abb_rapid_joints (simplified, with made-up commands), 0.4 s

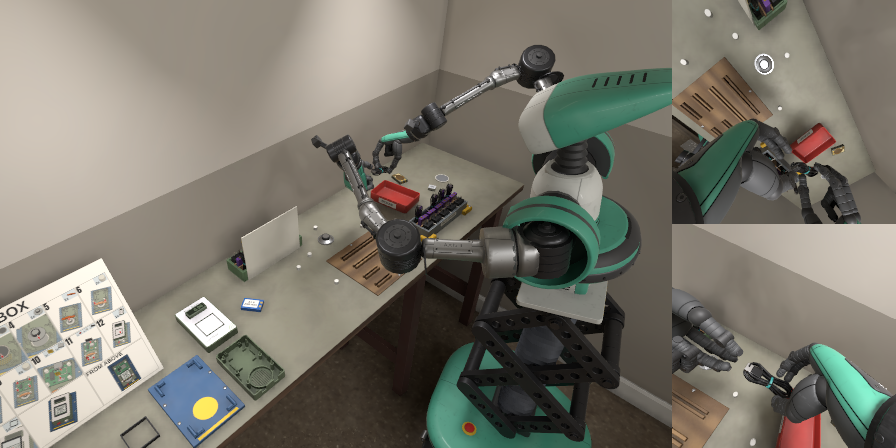R joints -35 136 43 115 74 -42 93, 559 -129 193, 8 30 -95, 98 -18 3, 27, tips 14 26 125, 24 68 125, 6 69 126, -10 43 56, -22 42 51. L joints 89 24 -67 71 102 -83 125, 574 -39 215, -16 -94 -31, -9 -30 95, 26, tips 15 -26 124, 24 -67 125, 6 -67 125, -10 -40 66, -21 -39 60. Torso joints 218. Base. Camera 79 1049 964, 38 -69 -62, -88 -48 0
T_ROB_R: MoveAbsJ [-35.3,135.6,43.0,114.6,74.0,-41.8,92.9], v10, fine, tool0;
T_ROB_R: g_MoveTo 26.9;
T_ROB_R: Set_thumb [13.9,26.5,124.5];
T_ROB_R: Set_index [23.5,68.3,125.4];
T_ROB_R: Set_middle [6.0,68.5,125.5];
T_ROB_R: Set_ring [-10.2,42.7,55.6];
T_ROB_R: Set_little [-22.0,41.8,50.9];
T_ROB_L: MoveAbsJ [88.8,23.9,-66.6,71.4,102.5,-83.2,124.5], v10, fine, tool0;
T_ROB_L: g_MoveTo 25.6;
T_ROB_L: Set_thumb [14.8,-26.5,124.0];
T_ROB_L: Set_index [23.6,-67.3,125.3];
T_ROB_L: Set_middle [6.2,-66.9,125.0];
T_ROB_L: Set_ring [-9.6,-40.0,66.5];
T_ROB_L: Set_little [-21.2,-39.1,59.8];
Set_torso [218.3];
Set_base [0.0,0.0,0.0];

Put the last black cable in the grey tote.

T_ROB_R: g_MoveTo 12.0;
T_ROB_R: Set_thumb [15.0,43.9,120.1];
T_ROB_R: Set_index [22.6,60.8,123.6];
T_ROB_R: Set_middle [5.7,59.1,122.6];
T_ROB_R: Set_ring [-10.6,42.2,56.1];
T_ROB_R: Set_little [-21.6,41.8,50.9];
T_ROB_L: MoveAbsJ [87.8,22.0,-67.2,72.6,100.8,-80.4,127.5], v80, fine, tool0;
T_ROB_L: g_MoveTo 25.8;
T_ROB_L: Set_thumb [14.4,-26.6,124.2];
T_ROB_L: Set_index [23.6,-66.7,125.3];
T_ROB_L: Set_middle [6.2,-66.2,124.3];
T_ROB_L: Set_ring [-9.6,-40.8,66.0];
T_ROB_L: Set_little [-20.6,-39.1,59.4];
